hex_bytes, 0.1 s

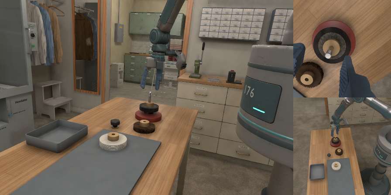R 62 218 1003, 0 100 1, 98 -1 22, 60. Base. Camera 1202, 2 26 96, 100 -7 0

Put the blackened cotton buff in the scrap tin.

8007FB82F800800800555800800800
